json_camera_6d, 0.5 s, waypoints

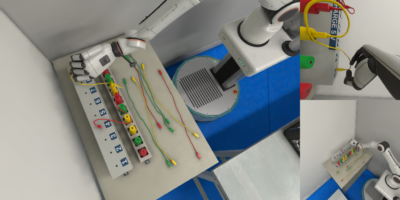R -327 -145 749, -90 -7 42, -32 77 -56, 11, tips 25 45 155, 25 92 157, 9 62 102, -14 57 94, -30 55 85. Base. Camera 891, 7 -31 -95
{"arm": {"position": [-0.327, -0.145, 0.749], "rotation": [0.287, 0.636, 0.716, -0.315, 0.769, -0.556], "gripper": 0.011, "thumb": [0.025, 0.045, 0.155], "index": [0.025, 0.092, 0.157], "middle": [0.009, 0.062, 0.102], "ring": [-0.014, 0.057, 0.094], "little": [-0.030, 0.055, 0.085]}, "base": [0.000, 0.000, 0.000]}

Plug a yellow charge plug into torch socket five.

{"arm": {"position": [-0.243, -0.164, 0.717], "rotation": [0.465, 0.688, 0.557, -0.404, 0.725, -0.557], "gripper": 0.009, "thumb": [0.024, 0.044, 0.155], "index": [0.025, 0.089, 0.157], "middle": [0.009, 0.062, 0.106], "ring": [-0.014, 0.057, 0.094], "little": [-0.029, 0.056, 0.084]}, "base": [0.000, 0.000, 0.000]}
